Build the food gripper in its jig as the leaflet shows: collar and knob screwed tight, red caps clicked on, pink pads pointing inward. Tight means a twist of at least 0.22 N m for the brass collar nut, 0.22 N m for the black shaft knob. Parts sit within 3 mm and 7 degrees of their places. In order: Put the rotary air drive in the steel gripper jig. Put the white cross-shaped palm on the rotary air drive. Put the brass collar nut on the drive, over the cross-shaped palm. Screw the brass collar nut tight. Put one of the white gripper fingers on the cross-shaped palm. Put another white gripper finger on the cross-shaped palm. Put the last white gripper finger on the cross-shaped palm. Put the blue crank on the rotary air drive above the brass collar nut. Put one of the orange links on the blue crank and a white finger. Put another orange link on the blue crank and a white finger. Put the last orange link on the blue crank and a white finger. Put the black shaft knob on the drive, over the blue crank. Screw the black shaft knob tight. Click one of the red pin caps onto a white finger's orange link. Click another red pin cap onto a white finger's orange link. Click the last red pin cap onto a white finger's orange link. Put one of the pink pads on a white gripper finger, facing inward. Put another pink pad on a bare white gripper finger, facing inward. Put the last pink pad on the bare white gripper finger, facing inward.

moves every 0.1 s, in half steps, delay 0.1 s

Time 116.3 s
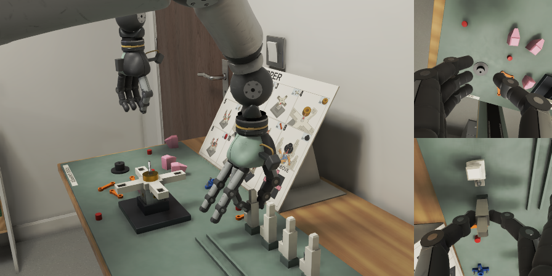C519 R518603445500600500408500460011t500484644i523590639m500513645r477592638e494495384 L451576542500600500565500424028t500524645i523478646m500478646r477479646e383484564

R498488499i500494503
R499468497502502501500
R492454498501506503500i500495503
R482454500499512502500i500494503
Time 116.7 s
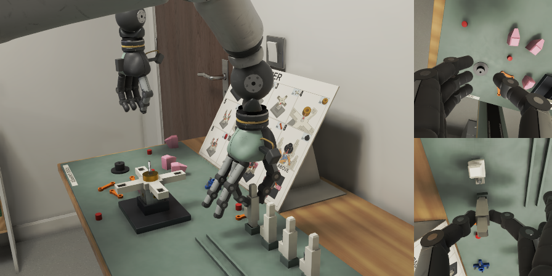C519 R518599445500600501408500461011t500484644i523584642m500513645r477588641e494493383 L451576542500600500565500424028t500524645i523478646m500478646r477479646e383484564

R463460507500524500500
R439464513500540500500
R415460517500554500500
R401454522500566500500e495484511
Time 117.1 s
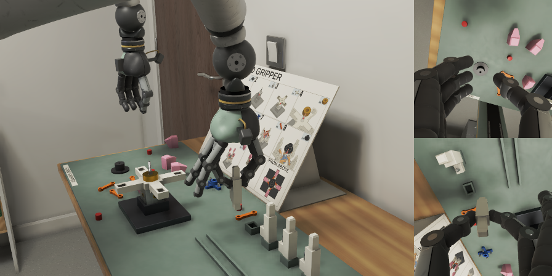C519 R508590448500600501401500484011t500484644i523579645m500513645r477588641e493489381 L451576542500600500565500424028t500524645i523478646m500478646r477479646e383484564

R391450526499572502500e490468522
R385452528499574502500e486458531
R384462525499578502500e481454540
R384478525499578502500e486476549
